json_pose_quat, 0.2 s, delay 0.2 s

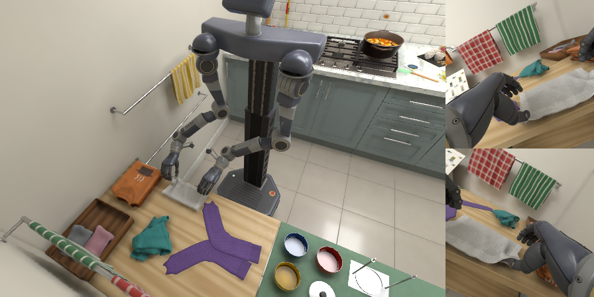R 446 -271 841, 50 29 -82, 84 8 54, 47, tips 15 16 124, 21 78 126, 4 78 125, -12 78 122, -28 80 109. L 428 -77 842, 54 -19 -82, -84 -8 -54, 47, tips 15 -16 125, 21 -78 125, 4 -78 125, -13 -78 122, -28 -80 109. Base. Camera 892 408 1899, -54 -38 -75, -52 85 -6
{"right": {"position": [0.446, -0.271, 0.841], "rotation": [0.101, 0.615, 0.729, 0.283], "gripper": 0.047, "thumb": [0.015, 0.016, 0.124], "index": [0.021, 0.078, 0.126], "middle": [0.004, 0.078, 0.125], "ring": [-0.012, 0.078, 0.122], "little": [-0.028, 0.080, 0.109]}, "left": {"position": [0.428, -0.077, 0.842], "rotation": [0.125, -0.682, 0.666, -0.274], "gripper": 0.047, "thumb": [0.015, -0.016, 0.125], "index": [0.021, -0.078, 0.125], "middle": [0.004, -0.078, 0.125], "ring": [-0.013, -0.078, 0.122], "little": [-0.028, -0.080, 0.109]}, "base": [0.000, 0.000, 0.000]}

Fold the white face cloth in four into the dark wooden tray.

{"right": {"position": [0.458, -0.274, 0.880], "rotation": [0.064, 0.630, 0.735, 0.243], "thumb": [0.015, 0.015, 0.124], "ring": [-0.013, 0.078, 0.122], "little": [-0.027, 0.080, 0.109]}, "left": {"position": [0.438, -0.054, 0.880], "rotation": [0.083, -0.698, 0.671, -0.237], "thumb": [0.015, -0.015, 0.124], "ring": [-0.012, -0.078, 0.121]}}
